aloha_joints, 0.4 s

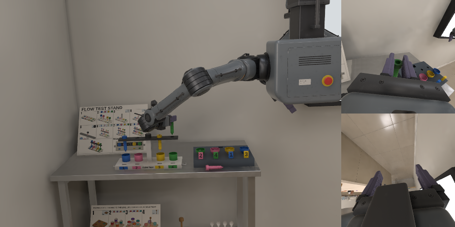R joints 127 -20 -108 117 -72 46 134, 214 -22 255, -11 -57 -81, 98 -18 0, 94. L joints 92 137 -124 95 -3 74 -125, 191 599 243, 82 -56 -9, -56 -83 0, 23. Torso joints 506. Camera -1440 618 606, 98 -1 -20, -2 -100 -5
[1.601, 2.388, -2.168, 1.651, -0.045, 1.295, -2.189, 0.25, 2.221, -0.353, -1.886, 2.036, -1.263, 0.811, 2.347, 1.00, 0.506]

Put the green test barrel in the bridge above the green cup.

[1.644, 2.387, -2.199, 1.612, -0.040, 1.352, -2.187, 0.20, 2.221, -0.354, -1.886, 2.035, -1.263, 0.811, 2.347, 1.00, 0.506]
